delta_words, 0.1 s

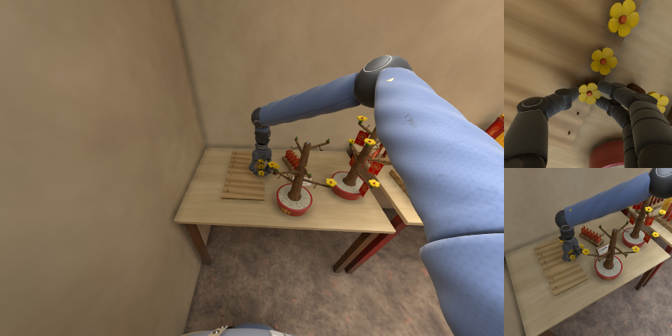R 53 678 732, 0 100 0, 96 -1 27, 28, tips 0 -26 176, 15 25 177, -15 25 178. Base. Head 3 41. Camera 718, 0 66 75, 100 0 0

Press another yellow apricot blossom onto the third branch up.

R right 0 close 15t500508498i500493498m500494498 B500500500
